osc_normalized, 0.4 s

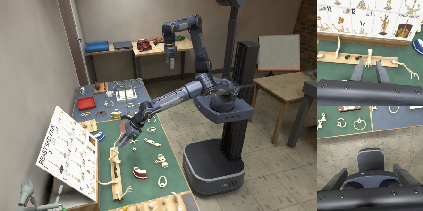R 377 -16 377, 0 0 -100, 0 -100 0, 110. L 749 413 146, 65 2 -76, 3 -100 0, 27. Base. Camera 704 1265 849, -16 -85 -51, -98 21 -5

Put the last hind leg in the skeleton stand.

[0.001, -0.002, 0.000, 0.000, 0.000, 0.000, -1.00, 0.009, 0.008, -0.005, 0.000, 0.000, 0.000, 0.50, 0.000, 0.000, 0.000]
